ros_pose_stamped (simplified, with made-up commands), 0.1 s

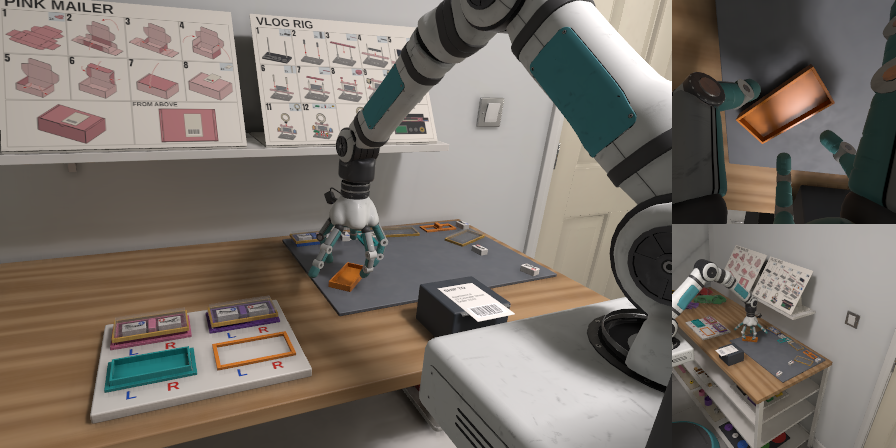R 645 76 51, 0 0 -100, -70 -71 0, 83, tips 0 -49 147, 112 -37 129, 29 40 147, -29 40 146, -112 -36 129. Base. Camera -149 446 453, 87 -36 -34, -37 -93 4
pose: {position: {x: 0.6450, y: 0.0759, z: 0.0514}, orientation: {x: -0.926, y: 0.378, z: 0.000, w: 0.001}}
gripper: {position: 0.0827}
thumb: {thumb_x: 0.0000, thumb_y: -0.0493, thumb_z: 0.1465}
index: {index_x: 0.1124, index_y: -0.0368, index_z: 0.1293}
middle: {middle_x: 0.0290, middle_y: 0.0400, middle_z: 0.1465}
ring: {ring_x: -0.0292, ring_y: 0.0397, ring_z: 0.1465}
little: {little_x: -0.1125, little_y: -0.0363, little_z: 0.1292}
base: {forward: 0.0000, left: 0.0000, turn_left: 0.000}

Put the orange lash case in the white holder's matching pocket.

pose: {position: {x: 0.6451, y: 0.0759, z: 0.0425}, orientation: {x: -0.926, y: 0.378, z: 0.000, w: 0.000}}
gripper: {position: 0.0798}
thumb: {thumb_x: 0.0000, thumb_y: -0.0473, thumb_z: 0.1465}
index: {index_x: 0.1128, index_y: -0.0371, index_z: 0.1290}
middle: {middle_x: 0.0280, middle_y: 0.0380, middle_z: 0.1465}
ring: {ring_x: -0.0272, ring_y: 0.0377, ring_z: 0.1465}
little: {little_x: -0.1129, little_y: -0.0367, little_z: 0.1288}
base: {forward: -0.0001, left: 0.0001, turn_left: 0.000}
